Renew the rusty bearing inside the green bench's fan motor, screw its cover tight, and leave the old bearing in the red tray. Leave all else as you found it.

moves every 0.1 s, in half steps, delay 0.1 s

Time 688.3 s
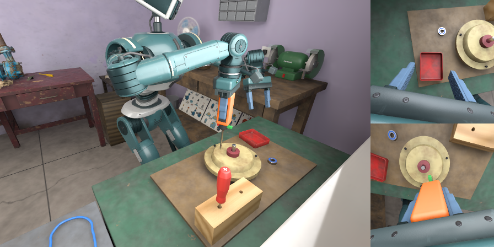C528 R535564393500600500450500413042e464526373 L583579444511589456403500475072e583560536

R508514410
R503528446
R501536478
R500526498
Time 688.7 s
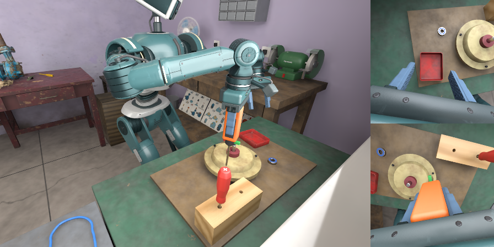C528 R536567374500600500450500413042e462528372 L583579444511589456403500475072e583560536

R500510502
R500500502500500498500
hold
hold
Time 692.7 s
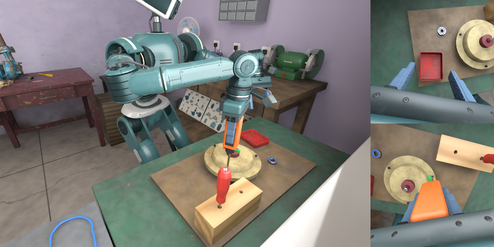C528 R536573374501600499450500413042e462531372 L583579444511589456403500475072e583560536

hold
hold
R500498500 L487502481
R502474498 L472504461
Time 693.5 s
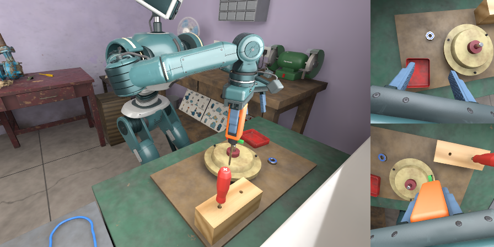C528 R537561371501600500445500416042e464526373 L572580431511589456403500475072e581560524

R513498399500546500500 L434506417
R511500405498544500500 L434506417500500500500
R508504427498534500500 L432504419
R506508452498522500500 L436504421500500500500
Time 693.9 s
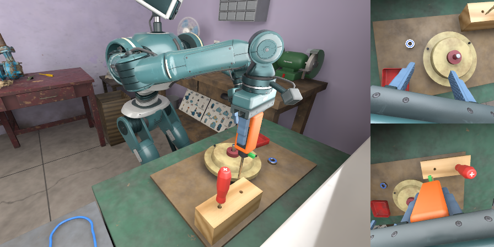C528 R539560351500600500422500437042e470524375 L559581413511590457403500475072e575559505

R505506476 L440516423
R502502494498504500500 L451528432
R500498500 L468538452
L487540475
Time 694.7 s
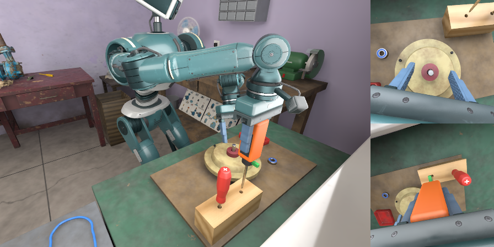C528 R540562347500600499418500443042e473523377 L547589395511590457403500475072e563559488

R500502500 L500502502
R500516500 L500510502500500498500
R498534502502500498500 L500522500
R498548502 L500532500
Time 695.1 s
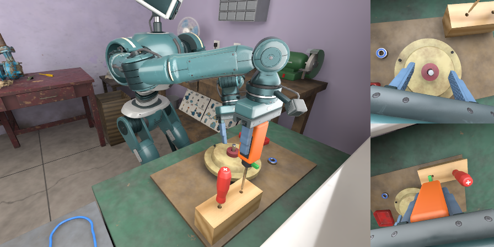C528 R540564347500600499418500443042e473524377 L547591396511590457403500475072e563560488

R500556500 L500538500
R502556502 L500538500
R500552502 L500534500
R500540502 L500528500
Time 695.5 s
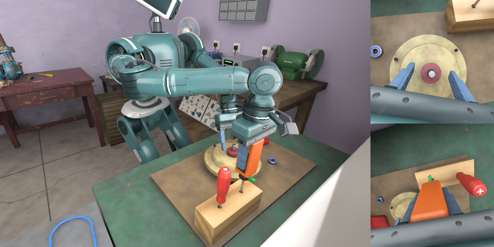C528 R540576347500600500418500443042e471530375 L547598395512590457403500475072e562563489

R500526502 L500522502
R500512502 L500512500
L500504500
hold
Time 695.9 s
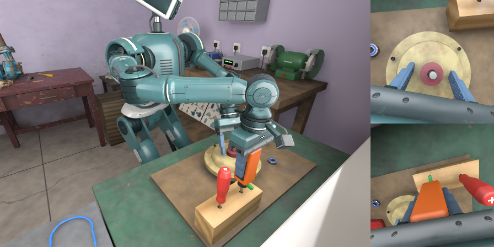C528 R540581347501600499418500443042e470533375 L547602395512590457403500475072e562565490

R500498502500498500520 L500500502500500500460
L500500500500500500460
L500500500500500500460
L500500500500500500460
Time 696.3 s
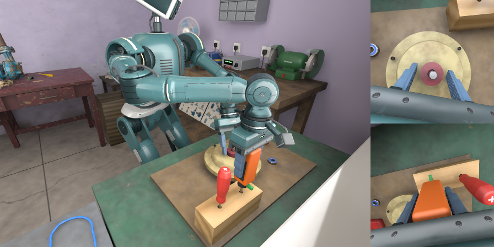C528 R540581347501600499418500442058e470533375 L547602396512590457403500475057e562565490

L500500500500500500460
L500500500500500500490
L500500500500500500490
L500500500500500500490
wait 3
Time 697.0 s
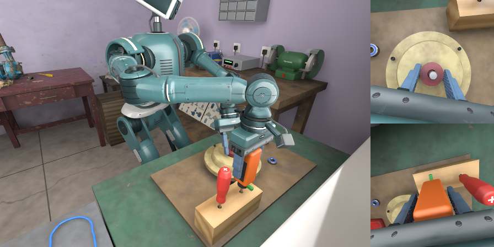C528 R540581347501600499418500442062e470533375 L547602395512590457403501475047e562565490

hold
L500496500
L500492500
L500486500
L500480500
R500500500
L500490500
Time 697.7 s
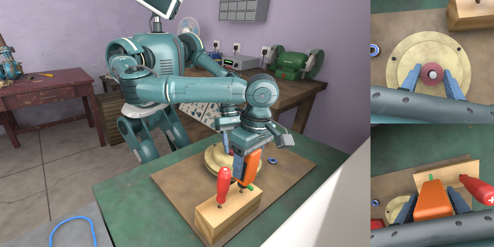C528 R540581347501600499418500442062e470533375 L547600396512590457403501475047e562564489

L498496500
hold
hold
hold
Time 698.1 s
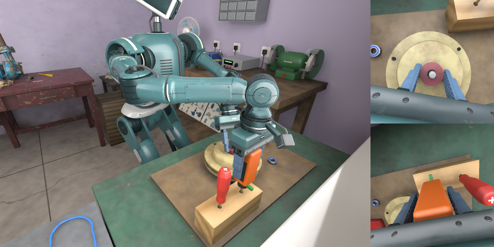C528 R540581347501600499418500442062e470533375 L547600395512590457403501475047e562564489

L500482500
L500462500e500490496
L500444500
R498498502 L500438500
R491486512 L500436500
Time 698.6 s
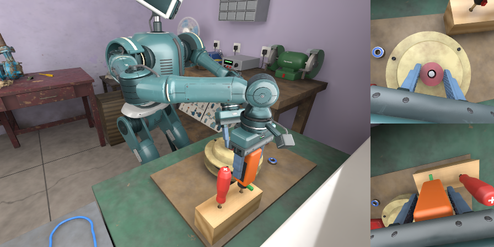C528 R540581347501600499418500442062e470532375 L547593396511590457403500475047e562562488

R483470527500500500492 L500438506
R476456549498496498500 L508450534
R477456569496490494500 L517466567
R492478584491480488500 L527484593
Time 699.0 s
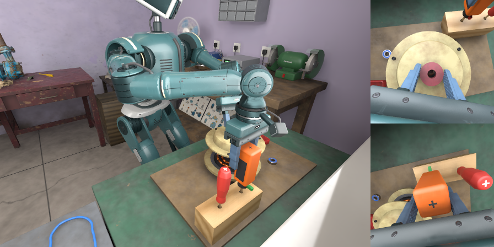C528 R537576352501600499419500441054e465531373 L547581398512590457403501475047e565556488

R512508589487472483500 L529494607
R526530591485466481500 L531500611
R532538589483464479500 L531502611502500502500
R534542586483462479500 L532502613
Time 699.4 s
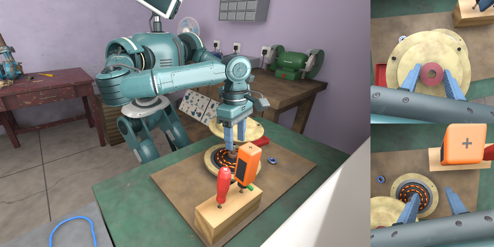C528 R538575370513599491431503427054e457532371 L553579419512589457403501475047e575560505

R532544585483464479500 L530502613e525518605
R528548579487472483500 L530500613
R521554567491480486500e514524505 L532500613
R514552549496488492500e514518505 L532500613
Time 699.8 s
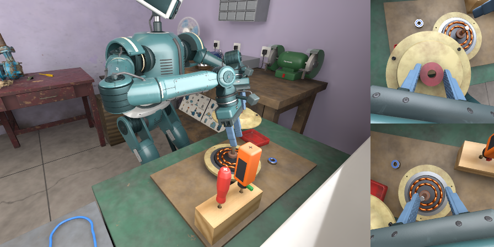C528 R545585388530594484451501413054e458538371 L559579442511590457403501475047e581563527

R508540532 L532500613
R503522516 L530500613
L530500613
L531500611500500500500
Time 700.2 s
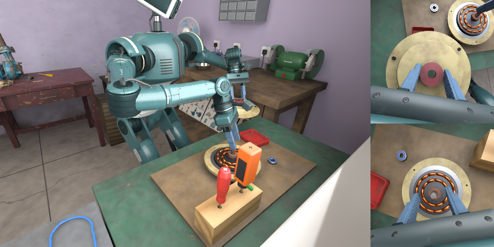C528 R547593395534592484456500410054e461541372 L565579465511590457403501475047e581560554

L531500607
L524500587
L517498563
L510498534
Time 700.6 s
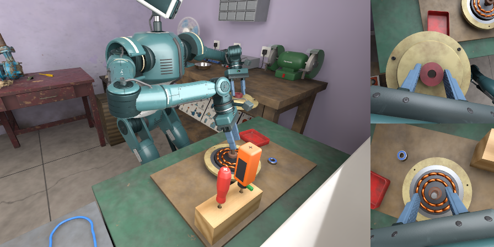C528 R547593396535592484456501410054e461541372 L571579487511590457403501476047e571548583

hold
hold
hold
R500504500
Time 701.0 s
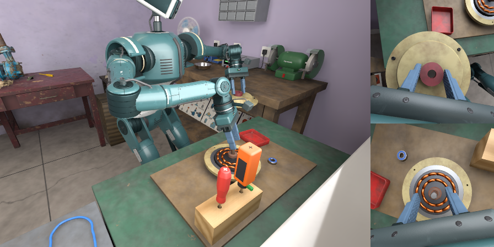C528 R547593395534592484456501410054e461541372 L572579491511590457403501476047e568543588

R500524498498498500500
R498548496
R498556496
R500548498
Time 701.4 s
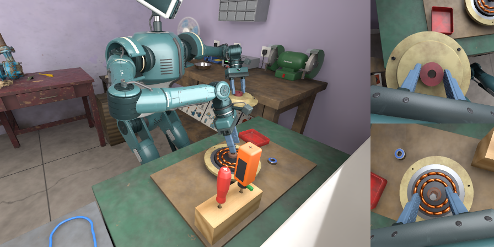C528 R547598395534592483457500410054e461543372 L572579491511590457403501475047e568543588

R500528500
hold
hold
R500498500500500500460
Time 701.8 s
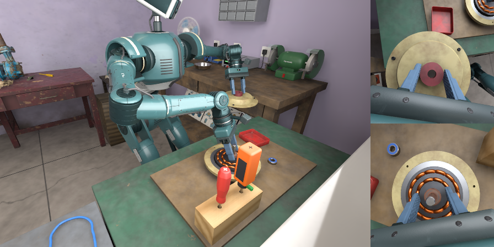C528 R547605395534592483457500410054e461546373 L572579491511590457403501475047e568543588

R500500500500500500460
R500500500500500500460
R500500500500500500460
R500500500500500500465
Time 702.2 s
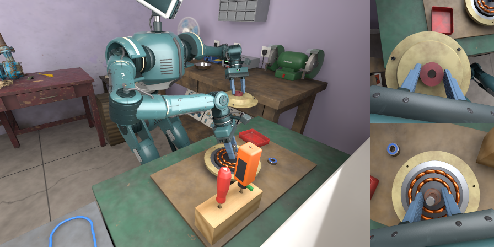C528 R547605395534592483457500410035e461546373 L572579491511590457403501475047e568543588

hold
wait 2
R500484500
R500468500
R500454500
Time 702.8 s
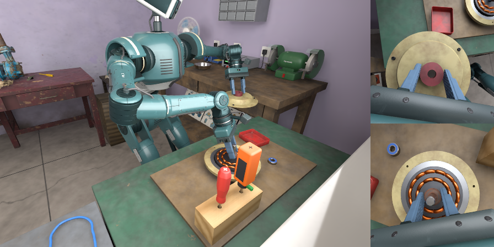C528 R547604395534592483457500410034e461546373 L572579491511590457403501475047e568543588

R498448500
R498446500
R502448502500498500500
R517460519500494500500
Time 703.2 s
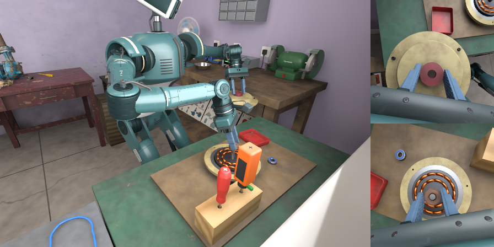C528 R547594395535592483457500410034e460542372 L572579491511590457403501475047e568543588

R534476542500490500500
R551492562500484500500e563494521
R560506573500480500500e573496528
R566510581500480500500
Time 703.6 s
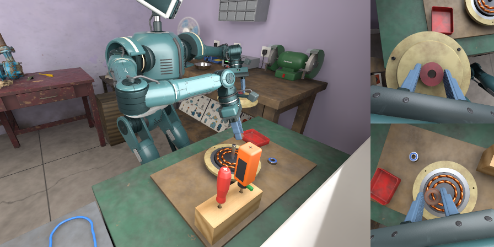C528 R554588402535592486463500407034e468539374 L572579491511590457403501475047e568543588

R566510581500480498500
R566510581500480498500
R564512579500480498500
R564514579500478500500
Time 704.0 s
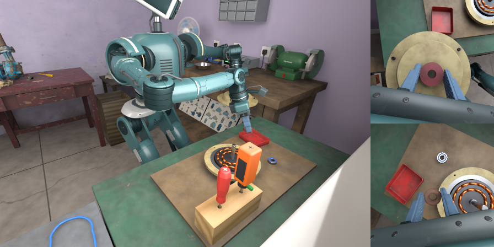C528 R567590419537592491478500403034e484540383 L572579491511590457403501475047e568543588

R562520577500480500500
R549540564502484498500
R536556548502488498500
R521558525
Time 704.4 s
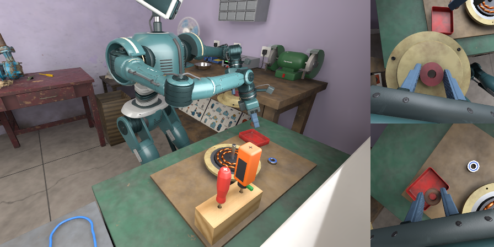C528 R580595435538592497491500400034e497543395 L572579491511590457403501475047e568543588

R508546510500498500500
R500526502
hold
R500500500
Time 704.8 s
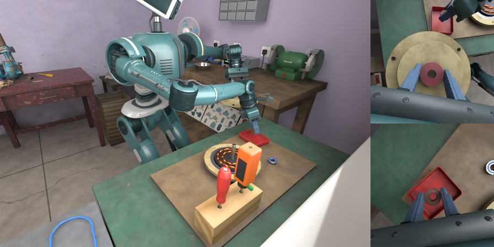C528 R583605438538593498494500400034e499549399 L572579491511590457403501475047e568543588

hold
R500504498
R500524500500498498500
R502544498
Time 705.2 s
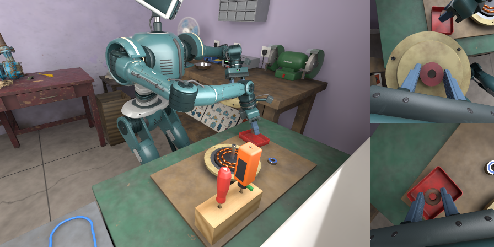C528 R583606438538592498494500400034e499549399 L572579491511590457403501475047e568543588

R500548498
R500538500498500500510
R498522502
hold
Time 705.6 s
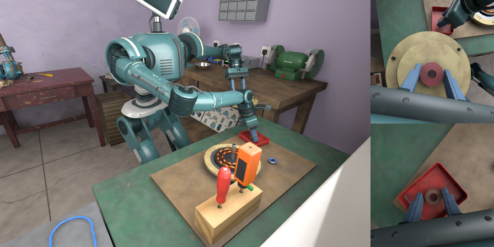C528 R583615438538592498495499400044e499553400 L572579491511590457403501475047e568543588

R500500498
hold
hold
hold
R500474500
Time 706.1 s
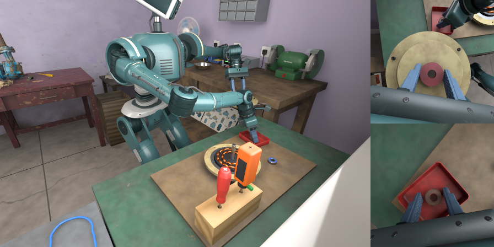C528 R583615438539592498495499400044e499554400 L572579491511590457403501475047e568543588

R502448494500502500512
R504440468500506498500
R509452433500512496500
R513474403500518494500
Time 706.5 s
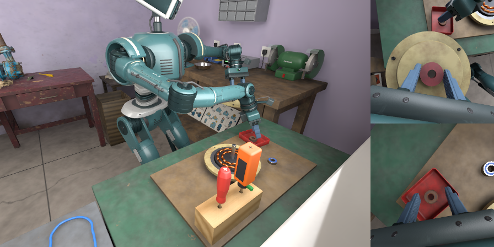C528 R584606434539592496492499400056e499550398 L572579491511590457403501475047e568543588

R515496389500522494500
R516506385500522492500
R517508389500522492500
R512506409500518494500
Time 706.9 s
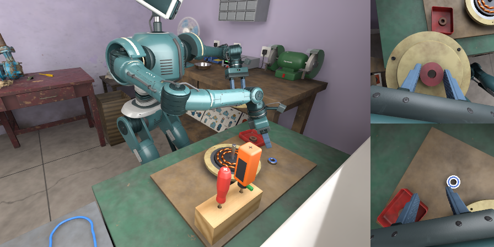C528 R587605411543590490477500403056e493548392 L572579491511590457403501475047e568543588

R507506436500512496500
R504502466498506496500
hold
hold
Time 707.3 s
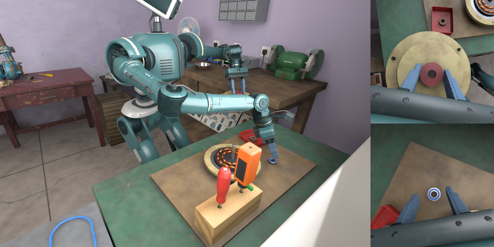C528 R588606399545588486470501405056e491549390 L572579491511590457403501475047e568543588

R500500502500500500500
R500502500
R502516500
R504530500
R504536500
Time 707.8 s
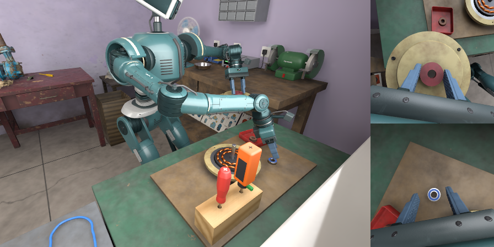C528 R588607399545588486470501405056e491550390 L572579491511590457403501475047e568543588

R502534498
R500532500
R500526500
R500514502
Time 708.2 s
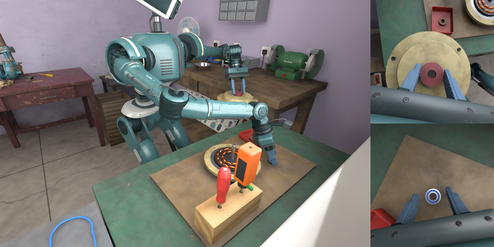C528 R589614399544589486470500405056e492553392 L572579491511590457403501475047e568543588

hold
hold
R500498498500500500460
R500498498500500500460
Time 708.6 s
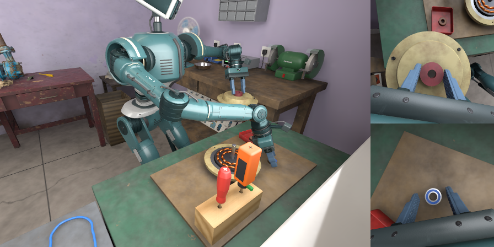C528 R589616399545588486470500405056e492554393 L572579491511590457403501475047e568543588

R500500500500500500460
R500500500500500500460
R500500500500500500464
hold
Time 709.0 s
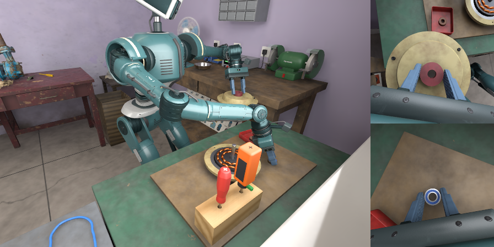C528 R589616399545588486470500405034e492554393 L572579491511590457403501475047e568543588

hold
hold
R494474500
R486446499e491466478
R478416497
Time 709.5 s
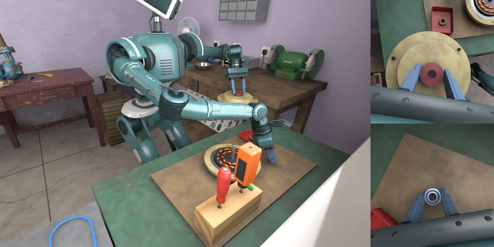C528 R588613399545588486470500405034e492553392 L572579491511590457403501475047e568543588

R466402496500502502500
R446404495500504502500
R426418494500506502500
R403448491500510500500
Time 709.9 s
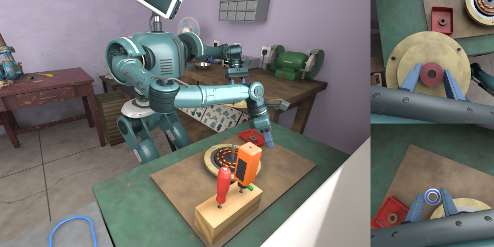C528 R579593398544589485468500405034e486543384 L572580491511590457403501475047e568543588

R391470487500512500500
R385490488500512502500
R389500489502512502500
R416512492502510502500
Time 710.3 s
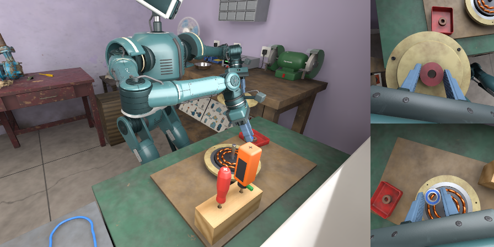C528 R557587396543588481460500408034e468540374 L572579491511590457403501475047e568543588

R446518495500506502500
R474514497
hold
hold
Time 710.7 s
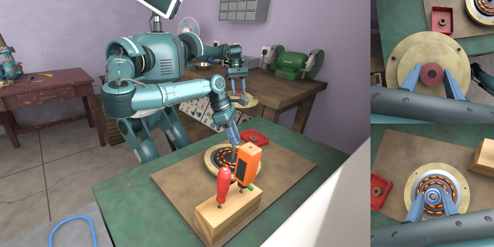C528 R547590395542589480457500410034e458541371 L572579491511590457403501475047e568543588

hold
R500508500500500498500
R498516500
R498522500
R500524500
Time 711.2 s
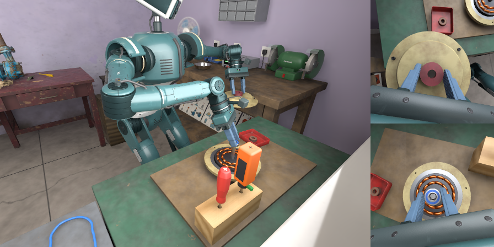C528 R547592395542588480457500410034e457541371 L572579491511590457403501475047e568543588

R500534500
R500542500
R498546500
R498540500e500512502
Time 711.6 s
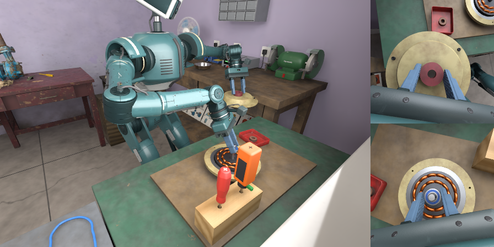C528 R547600395542588480457500410034e457545372 L572579491511590457403501475047e568543588

R500524500
hold
hold
hold
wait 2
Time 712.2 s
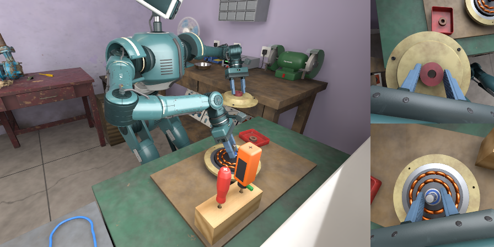C528 R547604395542588480457500410034e458547372 L572579491511590457403501475047e568543588

R498498500
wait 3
R498502500
R498506500
R498508500
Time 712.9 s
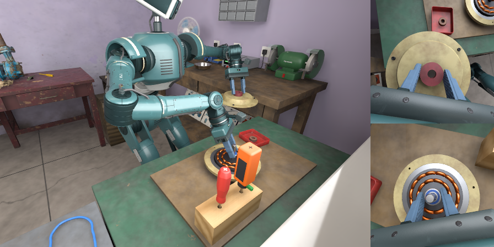C528 R547604395543588480457500410034e458547372 L572579491511590457403501475047e568543588

R498510500
R498512500
R500500500500500500500
R498500500
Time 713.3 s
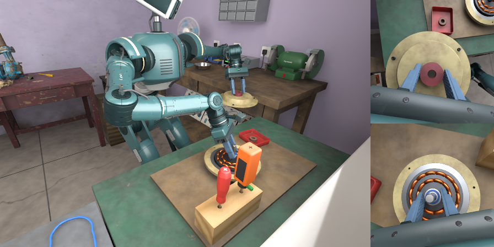C528 R547604395543588479457500410034e457547372 L572579491511590457403501475047e568543588

hold
hold
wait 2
R498500500502500502516
hold
